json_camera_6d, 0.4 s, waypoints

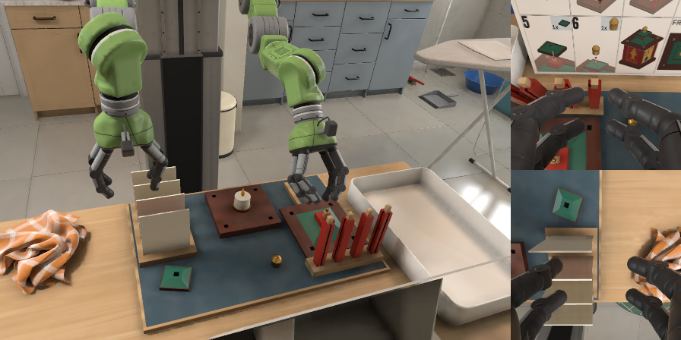R -229 22 734, -8 81 58, -93 14 -33, 62, tips 18 -39 147, 18 39 147, -18 39 146, -18 -39 147. L 131 51 796, 15 99 -4, -94 13 -31, 22, tips 18 19 146, 18 -19 146, -18 -19 146, -18 19 146. Base. Camera 679, 8 -81 -59
{"right": {"position": [-0.229, 0.022, 0.734], "rotation": [0.353, 0.572, -0.740, -0.932, 0.145, -0.333], "gripper": 0.062, "thumb": [0.018, -0.039, 0.147], "index": [0.018, 0.039, 0.147], "middle": [-0.018, 0.039, 0.146], "ring": [-0.018, -0.039, 0.147]}, "left": {"position": [0.131, 0.051, 0.796], "rotation": [0.297, -0.083, -0.951, -0.943, 0.134, -0.306], "gripper": 0.022, "thumb": [0.018, 0.019, 0.146], "index": [0.018, -0.019, 0.146], "middle": [-0.018, -0.019, 0.146], "ring": [-0.018, 0.019, 0.146]}, "base": [0.000, 0.000, 0.000]}

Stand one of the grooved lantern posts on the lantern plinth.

{"right": {"position": [-0.229, 0.022, 0.734], "rotation": [0.354, 0.572, -0.740, -0.932, 0.145, -0.333], "gripper": 0.062, "thumb": [0.018, -0.039, 0.147], "index": [0.018, 0.039, 0.147], "middle": [-0.018, 0.039, 0.146], "ring": [-0.018, -0.039, 0.147]}, "left": {"position": [0.136, 0.103, 0.805], "rotation": [0.305, -0.081, -0.949, -0.942, 0.124, -0.313], "gripper": 0.021, "thumb": [0.018, 0.019, 0.146], "index": [0.018, -0.019, 0.146], "middle": [-0.018, -0.019, 0.146], "ring": [-0.018, 0.019, 0.146]}, "base": [0.000, 0.000, 0.000]}
